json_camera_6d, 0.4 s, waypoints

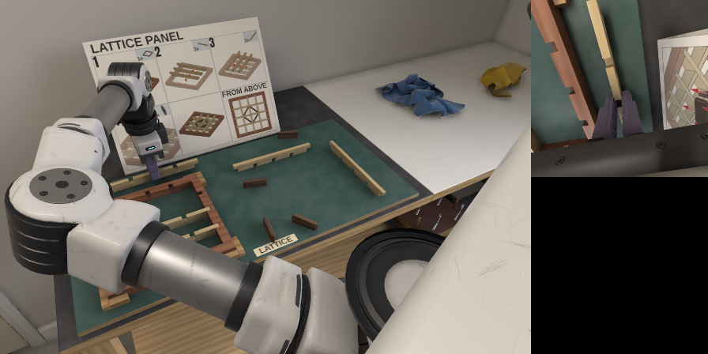R -253 -11 798, -1 74 67, -47 -60 65, 8. Camera 567, 2 -74 -67
{"arm": {"position": [-0.253, -0.011, 0.798], "rotation": [-0.883, 0.305, -0.357, -0.469, -0.598, 0.650], "gripper": 0.008}}

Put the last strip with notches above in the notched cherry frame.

{"arm": {"position": [-0.249, -0.027, 0.767], "rotation": [-0.883, 0.305, -0.357, -0.469, -0.598, 0.650], "gripper": 0.000}}
